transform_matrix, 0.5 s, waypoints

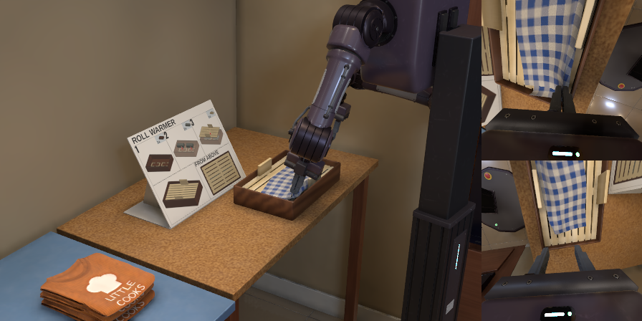R 380 -107 182, 20 4 -98, 96 18 21, 50. L 316 133 83, 28 8 -96, -91 -28 -29, 2. Base. Camera -793 1605 1002, 61 -68 -41, -74 -67 0
right matrix: -0.182 0.962 0.204 0.380 0.983 0.176 0.045 -0.107 0.007 0.208 -0.978 0.182; gripper: 0.050
left matrix: 0.295 -0.914 0.279 0.316 -0.955 -0.284 0.082 0.133 0.004 -0.291 -0.957 0.083; gripper: 0.002
base: 0.000 0.000 0.000

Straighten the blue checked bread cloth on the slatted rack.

right matrix: -0.182 0.962 0.203 0.380 0.983 0.176 0.045 -0.107 0.007 0.208 -0.978 0.182
left matrix: 0.284 -0.917 0.280 0.318 -0.959 -0.273 0.078 0.133 0.004 -0.290 -0.957 0.083; gripper: 0.016
